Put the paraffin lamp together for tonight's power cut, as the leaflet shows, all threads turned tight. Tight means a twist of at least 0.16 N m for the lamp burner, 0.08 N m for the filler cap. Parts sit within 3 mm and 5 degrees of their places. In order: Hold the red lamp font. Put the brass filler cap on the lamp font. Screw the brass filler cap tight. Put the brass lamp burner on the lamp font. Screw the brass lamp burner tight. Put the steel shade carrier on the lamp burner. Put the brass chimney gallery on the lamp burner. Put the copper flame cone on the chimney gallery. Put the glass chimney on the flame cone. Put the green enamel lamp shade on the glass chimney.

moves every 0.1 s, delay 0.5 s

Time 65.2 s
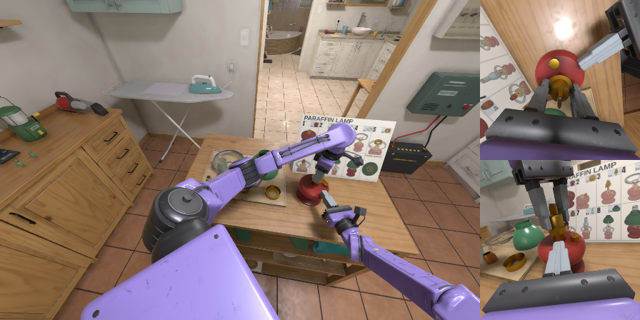C545 R584644347483508598599500517000e588579235 L581637360500600500436500423043e503606342 E557546

L500500501500431499500
L499500501499426499500
L500500501499425499500
L500501501499424500500e497487505
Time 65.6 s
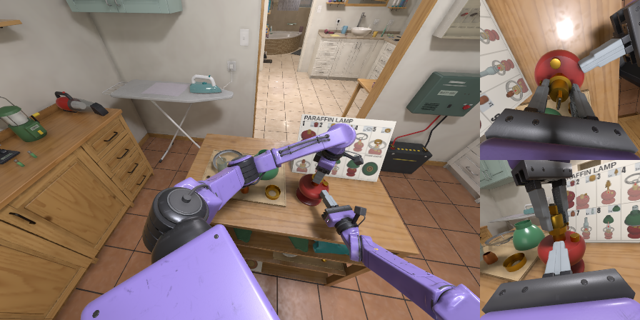C545 R584644347483508598599500517000e588579235 L581637360500600500453500412042e501603345 E557546

L501500501500424500500
L500501501500424500500e499491503
L500500501500424500500
L500501501500425500500e499492502
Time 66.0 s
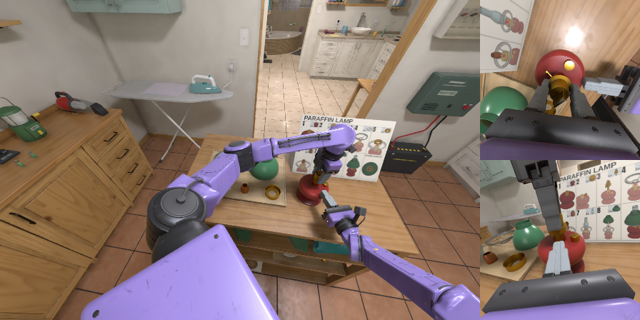C545 R584644347483508598599500517000e588579235 L581637360500600500531500405042e498593350 E557546

L501500501500425500500
L501500501500425500500e500491502
L501500501500424500500
L500500501499424500500e499491502
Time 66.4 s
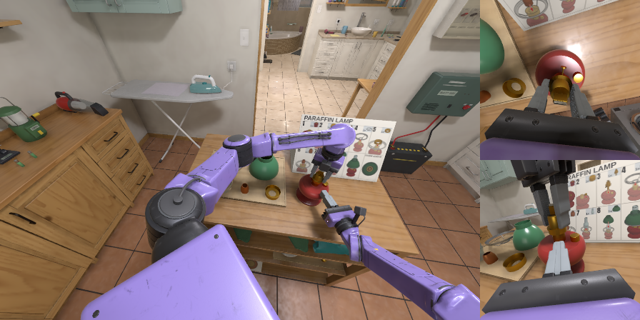C545 R584644347483508598599500517000e588579235 L581637360500600500593500463042e498590351 E557546

L500500501499424500500
L500501501499425500500e499492501
L500501501500425500500
L500501501500425500500e500489502
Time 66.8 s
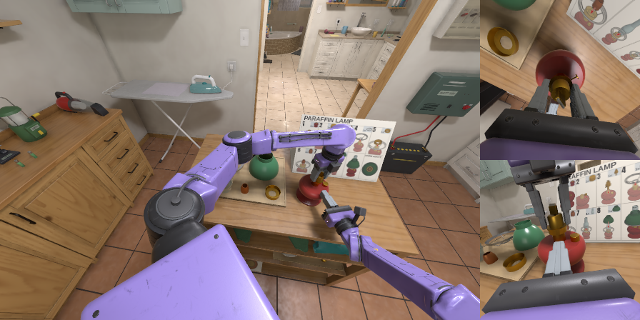C545 R584644347483508598599500517000e588579235 L581637360500600500589500546042e498586352 E557546

L500500501500424500500e500488502
L501500501500424500500
L501500501500424500500e502491500
L501501500500425500500
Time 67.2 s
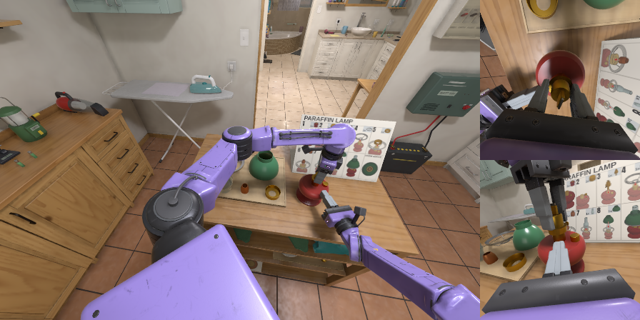C545 R584644347483508598599500517000e588579235 L581637360500600500522500598042e497583353 E557546

L500501500499425500500e501492500
L500501501499425500500
L500500501500424500500e500489501
L500500501500424500500
